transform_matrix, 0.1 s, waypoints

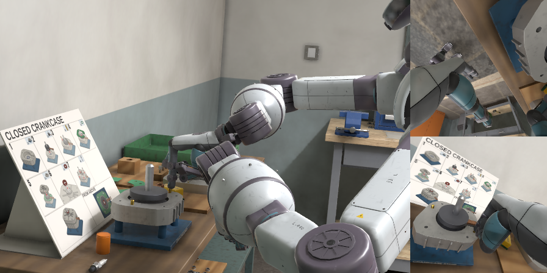R 692 2 977, 34 3 -94, 92 -22 33, 0, tips 29 53 100, 27 55 152, 8 54 93. L 516 40 935, -5 -99 -16, 17 -17 97, 119, tips 21 14 152, 30 -130 154, 6 -130 154. Base. Camera 272 1553 1380, 21 -96 -17, -97 -23 7
right matrix: 0.202 0.918 0.340 0.692 0.974 -0.225 0.029 0.002 0.103 0.326 -0.940 0.977; gripper: 0.000; thumb: 0.029 0.053 0.100; index: 0.027 0.055 0.152; middle: 0.008 0.054 0.093
left matrix: 0.985 0.168 -0.049 0.516 -0.020 -0.168 -0.986 0.040 -0.174 0.971 -0.162 0.935; gripper: 0.119; thumb: 0.021 0.014 0.152; index: 0.030 -0.130 0.154; middle: 0.006 -0.130 0.154
base: 0.000 0.000 0.000

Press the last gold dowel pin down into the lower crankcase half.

right matrix: 0.202 0.920 0.334 0.692 0.974 -0.225 0.030 0.002 0.103 0.320 -0.942 0.965; thumb: 0.030 0.055 0.100; index: 0.029 0.044 0.146; middle: 0.008 0.054 0.094
left matrix: 0.984 0.169 -0.049 0.517 -0.021 -0.167 -0.986 0.040 -0.175 0.971 -0.161 0.934; thumb: 0.021 0.013 0.152
base: 0.001 0.000 -0.001
